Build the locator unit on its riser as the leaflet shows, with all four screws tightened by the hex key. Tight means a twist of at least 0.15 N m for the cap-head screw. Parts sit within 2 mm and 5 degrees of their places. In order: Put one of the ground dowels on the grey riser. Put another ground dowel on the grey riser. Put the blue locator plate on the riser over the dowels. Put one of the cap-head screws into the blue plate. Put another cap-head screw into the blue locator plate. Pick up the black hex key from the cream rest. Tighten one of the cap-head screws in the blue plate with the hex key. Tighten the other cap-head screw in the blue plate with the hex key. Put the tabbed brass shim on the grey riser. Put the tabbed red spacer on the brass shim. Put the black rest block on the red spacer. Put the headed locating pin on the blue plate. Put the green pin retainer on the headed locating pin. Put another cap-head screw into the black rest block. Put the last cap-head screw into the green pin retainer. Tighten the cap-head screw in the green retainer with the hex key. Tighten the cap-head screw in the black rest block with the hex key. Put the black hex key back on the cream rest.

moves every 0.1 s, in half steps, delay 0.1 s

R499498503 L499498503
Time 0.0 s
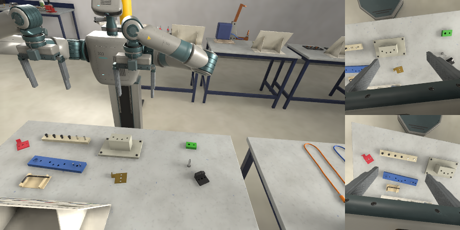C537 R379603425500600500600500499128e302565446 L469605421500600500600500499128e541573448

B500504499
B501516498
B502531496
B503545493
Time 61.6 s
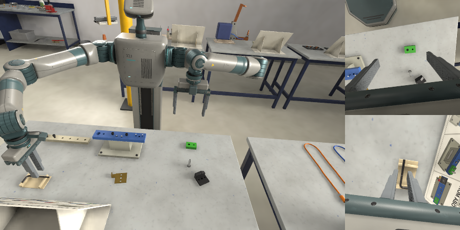C537 R373673367500600500495500400025e337596444 L529633430500600500600500495128e606581463

R501536502
R499520503
R499510503
hold
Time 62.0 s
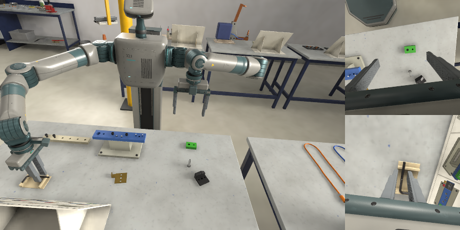C537 R373679367500600500495500400025e337600444 L529633430500600500600500495128e606581463

hold
hold
R499498503500500500475 L499498503500500500460
L499498503500500500460
L499498503500500500460
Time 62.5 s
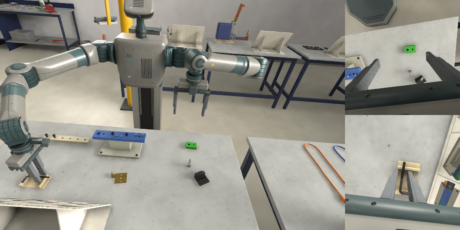C537 R373680366500600500495500400019e337600444 L529633430500600500600500495110e606581463

L499498503500500500460
L499498503500500500460
L499498503500500500473
hold
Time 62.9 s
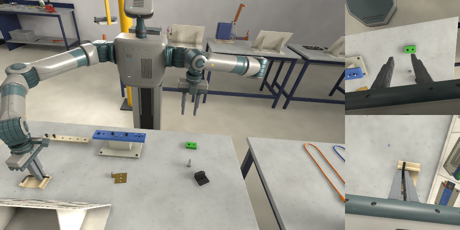C537 R373680367500600500495500400006e337600444 L529633430500600500600500495046e606581463

hold
R501494502 L498498501498502501500
R503474503501506497500 L483492496497514503500
R511450506500518496500 L463486490497532508500
R535424520504542489500 L440478483495556513500
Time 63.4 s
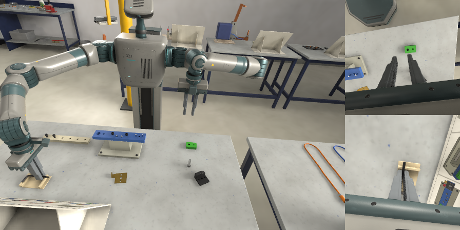C537 R373679367500600500495500400006e337600444 L529633430499600500600501493028e606581463

R563412534508566483500 L427474477491574519500
R589412544512588477500 L422472475485590522500
R605420550517600475500e494470507 L422472475482598523500
R608432553522606475500 L424472476475604524500e481516476
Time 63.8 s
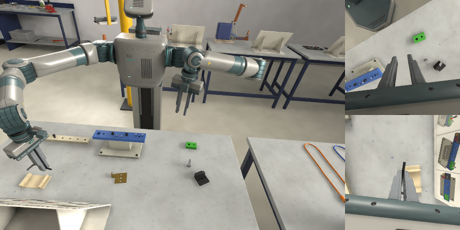C537 R381666370508600502463505407006e336595445 L518629426490599498590508456028e602581458

R606438552528608475500 L425472478473604523500e487518480
R603444551533610475500 L428472479467604523500
R600448550537608475500 L430474480464602522500
R597448547542608475500 L432474479459602522500
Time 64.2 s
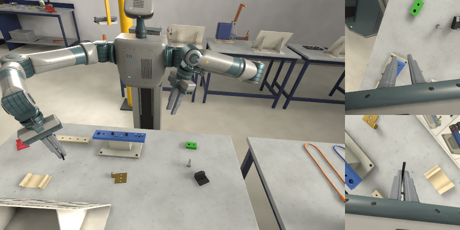C537 R399655379524597505418524447006e334590446 L506625422474596494548508413028e599584454

R597446547547606477500 L432472479455600522500
R597446547551604478500 L432472479450598520500
R597446547555600480500 L432472479447596519500e486528482
R598444549559598481500 L432472479443594518500e480528480
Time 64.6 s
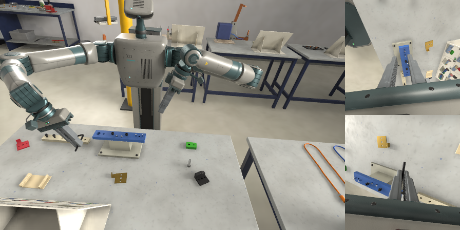C537 R415647387541591509409540511006e333588447 L494621418458590491492486401028e597589451

R600442550564596481500 L429470478440592517500e480532478
R606440554568594481500 L425470478436588517500e476534475
R611438554569588483500 L422468477433584516500e470532472
R609438555565578485500 L422466477435576515500
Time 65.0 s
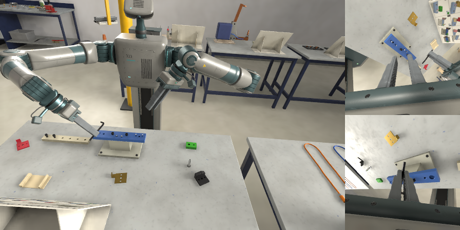C537 R432638395556582512437533570006e333585447 L483616414444582488447454429028e594593447

R603438551558564488500 L428468479442564512500
R582450543546548491500 L437474481454548509500
R562462532532532493500 L451478487466534506500
R535478520 L468486492478520505500
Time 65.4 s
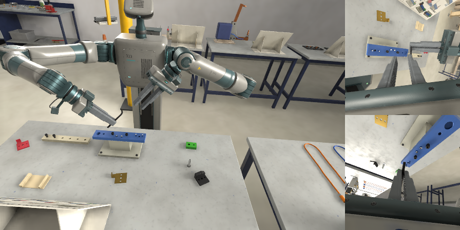C537 R449628403567573514472507596006e336580446 L470611410434574486431433473028e588597442

R516490511507508497500
R504496505
hold
hold
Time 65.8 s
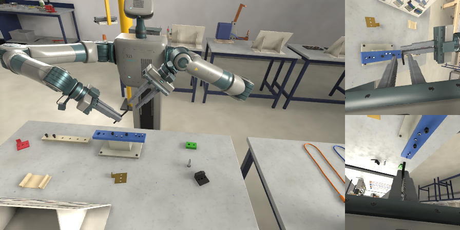C537 R453626405569571514480500598006e337579446 L467610409431571485430429486028e586598441

hold
L499498503
L489506500
L473522494501500497500
L459538492503502497500
R499498503 L452548490
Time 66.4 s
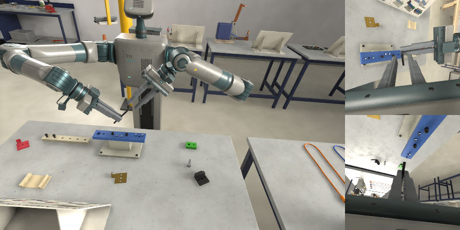C537 R453626405569571514480500598006e337579446 L465611408431571485430429486028e585599440

L455544491
L463536496
L475524498
hold
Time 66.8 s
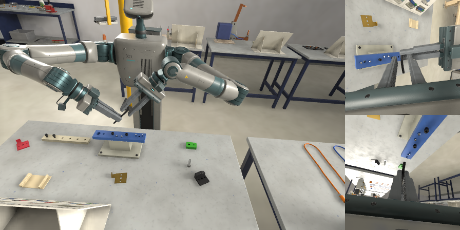C537 R453626405569571514480500598006e337579446 L458618406432572487429431486028e579603436

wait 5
L502498504
hold
hold
L501498502
hold
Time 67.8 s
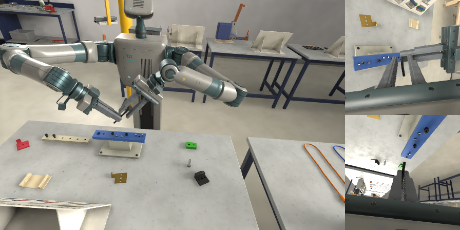C537 R453626405569571514480500598006e337579446 L456620406432572487429431486028e578604435

hold
L501498502500500500472
hold
hold
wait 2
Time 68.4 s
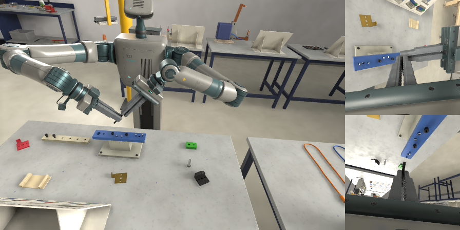C537 R453626405570570514480500598006e337579446 L456620406432572487430430486005e578604435

hold
R499498503500500500518
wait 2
L499498503
R492490501
R476476500499498503500
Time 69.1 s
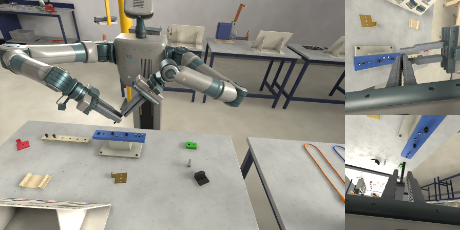C537 R453626405570570514480500598024e337579446 L456620406432572487429431486005e578604435

R446464502496496506500e479474522 L497500503506494499500
R412462512490494513500e464466538 L492502506516482497500
R382474530486490519500e444466557 L486506508531464497500
R359494546482486528500 L481508511548448494500
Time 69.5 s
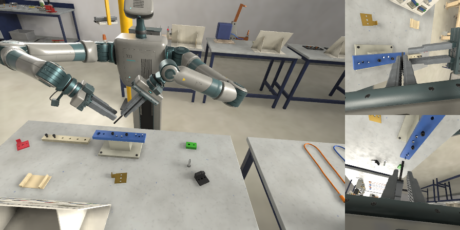C537 R446621405567573514478501598024e334575449 L456620406432573487430431481005e577603435

R349512559479480533500 L479512511560432491500
R347524565480478539500 L478510510566420491500e452460471
R347528569479476542500 L480512509568412490500
R347530569480474544500 L482510510568408490500
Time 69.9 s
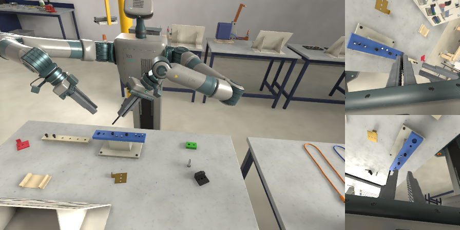C537 R422622413553584510469508595024e322571462 L453622407440579488442446439005e571599431

R347528569481472546500e448490575 L485510511565406489500
R345528570483472547500e453494573 L487510510562404488500
R347528569485472546500e453500577 L487508510558400488500
R347528569488474542500e451514583 L488510507555398487500
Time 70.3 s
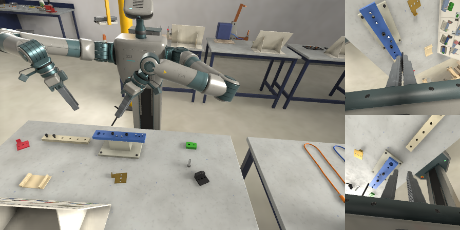C537 R396627424530595506453510588024e312570476 L450624408450586490484480403005e563592427

R354524566490476537500e456522580 L488508507551396487500
R367520560492480532500e458528579 L488508507548396486500
R393516549496484526500e466524567 L489510509544394485500
R419514540497490519500 L491510508541394484500
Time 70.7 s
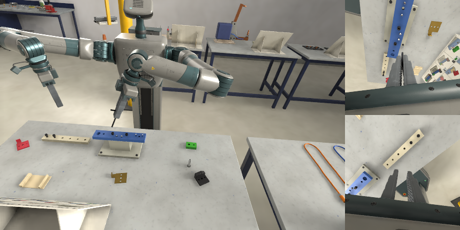C537 R371631435509600501440504580024e303573491 L447626409463592492541509409005e554585424

R448508527 L491510508537392486500
L491508508535390485500
L489510509530390485500
L489510509527390482500e437460495
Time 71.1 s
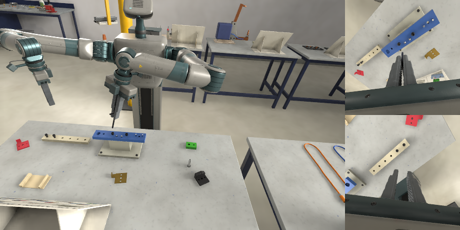C537 R360633440501600500436501577024e299577499 L445628411475597495587520454005e545580422

L487512510522388481500
L487512510518388481500
L487514510514392481500
L489516509510402483500
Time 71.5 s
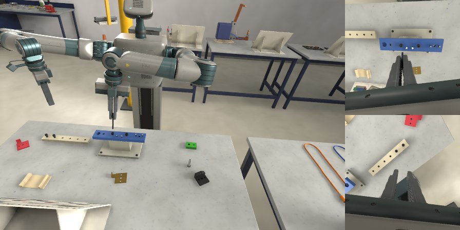C537 R360633440500600500436500577024e299577499 L442631412489599498598512518005e534573421

L491518508507420486500
L496520506504442489500
L500516504501464493500
hold
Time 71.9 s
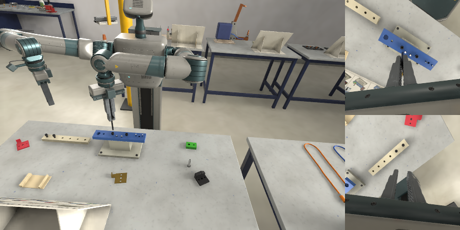C537 R360633440500600500436500577024e299577499 L440634413499600500577501563005e526570421

hold
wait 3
L503498501
L504498500
hold
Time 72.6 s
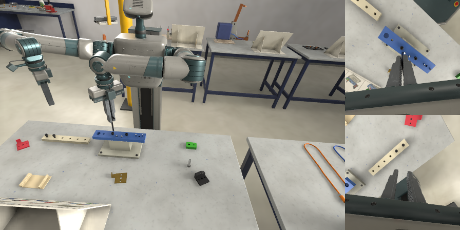C537 R360633440501600500436500577024e299577499 L440635413501600500572500569005e525570421

hold
hold
R503498503
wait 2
L495508509
L489516516
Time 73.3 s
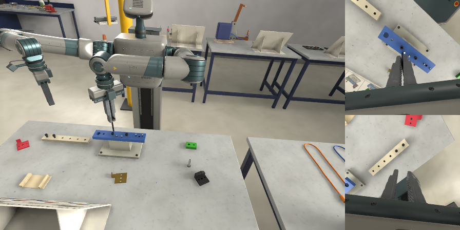C537 R360633440501600500436500577024e299577499 L441635413500600500572500569005e525571421

L487524516
L490522513
L495516509
hold
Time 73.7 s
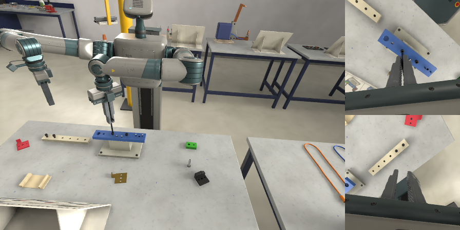C537 R360633440501600500436500577024e299577499 L438639415501600500572500569005e523572420

hold
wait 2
L503500501
L503502501
L503506501
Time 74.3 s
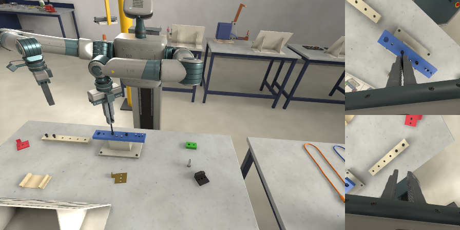C537 R360633440501600500436500577024e299577498 L438640415501600500572500569005e523573420

L501508502
L503508501
hold
hold
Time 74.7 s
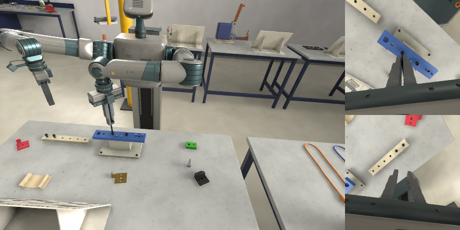C537 R360633440501600500436500577024e299577499 L438641415500600500572500569005e523574420

L503498503500544500500e502504499
L503498501500588500500
L503498501500624500500
L503498501500634500500
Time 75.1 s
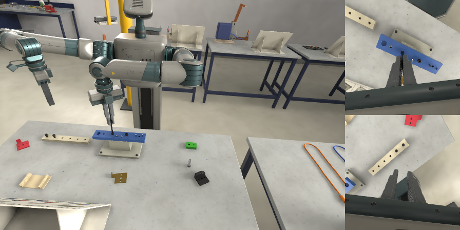C537 R360633440501600500436500577024e299577499 L438641415500600500589500545005e523574420

L503498501500636500500e498520496
L501498502498636501500
L501498502498636501500
L501498502498636501500
